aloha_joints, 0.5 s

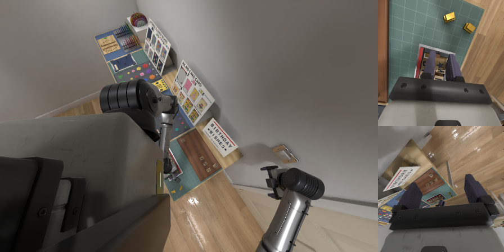R joints 48 6 -56 84 43 -107 58, 518 8 1169, 0 0 -100, 0 -100 0, 94. L joints 9 36 -105 106 -22 -53 -126, 62 78 892, 23 -36 -90, -85 -53 -1, 25. Torso joints 732. Base. Head 85 68. Camera 165 57 1776, 3 37 -93, 100 -9 0
[0.156, 0.624, -1.827, 1.855, -0.379, -0.925, -2.193, 0.26, 0.833, 0.110, -0.978, 1.474, 0.752, -1.861, 1.007, 1.00, 0.732, 0.000, 0.000, 0.000, 1.484, 1.186]

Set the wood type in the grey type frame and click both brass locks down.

[0.185, 0.582, -1.868, 1.826, -0.333, -0.907, -2.268, 0.20, 0.833, 0.110, -0.978, 1.474, 0.752, -1.861, 1.007, 1.00, 0.732, 0.000, 0.000, 0.000, 1.483, 1.186]
